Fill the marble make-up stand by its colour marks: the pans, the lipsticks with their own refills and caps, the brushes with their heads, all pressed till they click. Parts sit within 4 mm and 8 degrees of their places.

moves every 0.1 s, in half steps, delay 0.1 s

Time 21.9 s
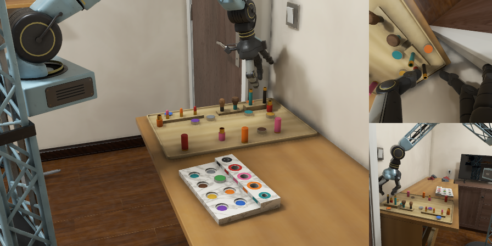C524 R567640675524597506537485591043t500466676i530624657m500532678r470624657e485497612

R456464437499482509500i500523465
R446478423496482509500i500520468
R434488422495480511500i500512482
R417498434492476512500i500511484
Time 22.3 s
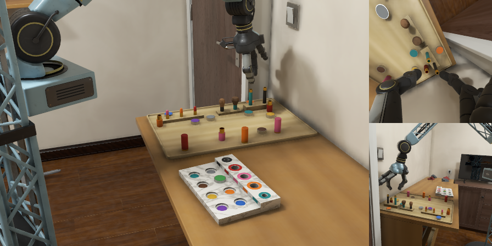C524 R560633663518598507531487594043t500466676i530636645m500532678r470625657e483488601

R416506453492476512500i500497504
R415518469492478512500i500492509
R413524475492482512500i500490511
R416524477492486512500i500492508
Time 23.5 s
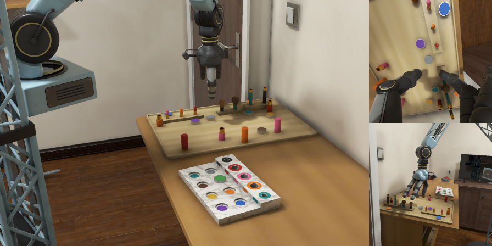C524 R519641647501600499502501600043t500466676i530625657m500532678r470625657e477478594

R498500499
hold
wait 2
R500502500
R499508497
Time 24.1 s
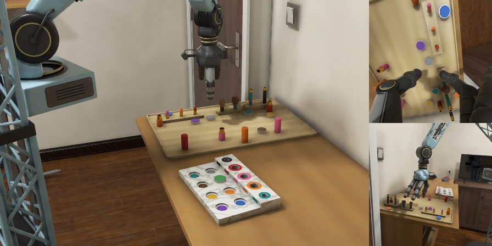C524 R518641646500600500502500600043t500466676i530625657m500532678r470625657e477478593

R501516496501500498500
R500534493503500499500
R498550492503502499500
R498562492
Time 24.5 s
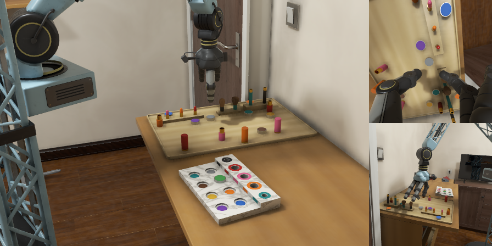C524 R518645646501600500502500600043t500466676i530625657m500532678r470625657e479480594

R499562494503500499500
R499552497e528534509
R499536497
R500518500
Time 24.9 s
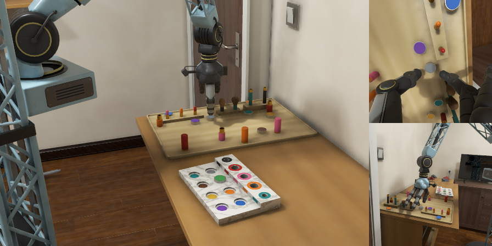C524 R518657644500600502503498600043t500466676i530625657m500532678r470625657e484487597

R500508500
hold
R500500500
hold
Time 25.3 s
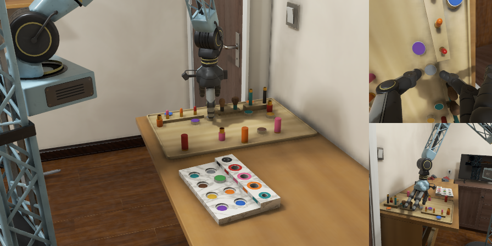C524 R518660644501600502503498600043t500466676i530625657m500532678r470625657e486489598

hold
hold
R500504500
R499510502499500502500
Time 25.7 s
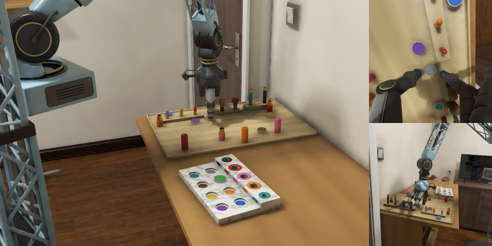C524 R518660644501600502503498600043t500466676i530625657m500532678r470625657e485489598

R498518503
R499524502t500502500m500497500
R498522499t500505500m500494500
R500514500t500505500
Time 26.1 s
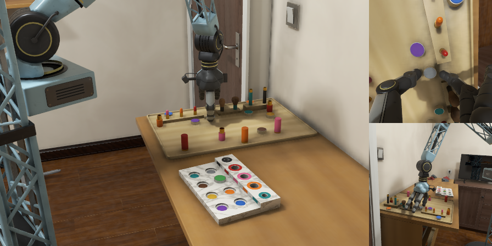C524 R518664645500600501503499600041t500467676i530625657m500531678r470625657e487492599

R500506500t500505500m500494500
Rt500505500m500495500
Rt500502500m500499500
Rt500504499i500498502m500494498r500498502
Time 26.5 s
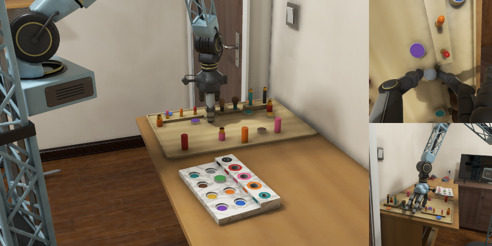C524 R518664644500600501503499600031t500471676i530625657m500525679r470625657e487493600

Rt500507498i500493506m500488496r500493506
Rt500510497i500493506m500485495
R502502501i500492506r500493506
R502494501t500511497i500492506r500492506
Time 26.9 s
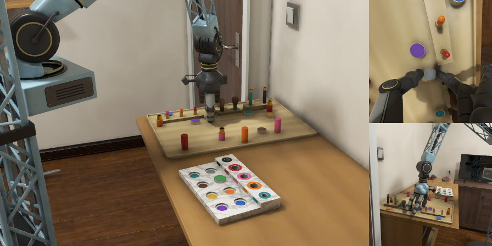C524 R518665644500600501503499600028t500472676i530619662m500523678r470619662e487493600

R502480501i500492506r500492506
R500456500i500492505m500486495r500492506
R498436496i500492505r500492505
R497424476i500492505r500494504
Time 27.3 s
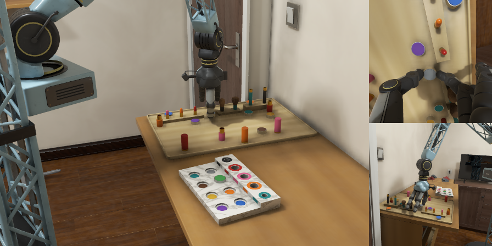C524 R518659645500600501503499600028t500472676i530608669m500523678r470610669e486490598

R496424452i500492505r500497501
R497442418500502500500r500497502
R494464395
R493482382r500495502
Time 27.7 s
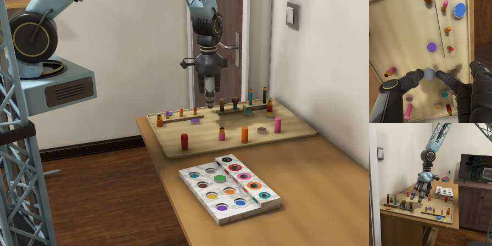C524 R517645633501600502504498600028t500472676i530600674m500523678r470605672e479478588

R492488379499502502500r500499501
R492492379r500499500
R492496379499502502500r500498501
R495500378r500501499
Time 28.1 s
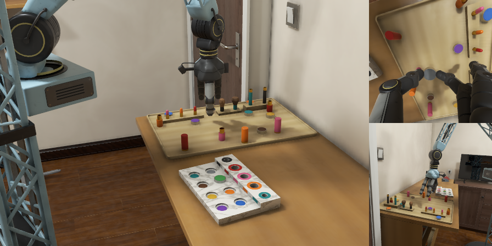C524 R516643609500600502504498600028t500472676i530600675m500523678r470602674e476472572

R495504378r500499500
R492506379500502500500
R492508379r500497501
R492510379r500496502
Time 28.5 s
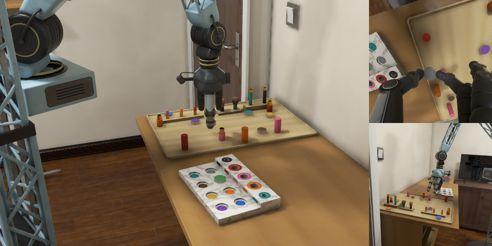C524 R515644584500600502505498600028t500472676i530600675m500523678r470600674e475470557

R494516380497502501500
R493520382m500486496r500496502
R493526385
R493532396
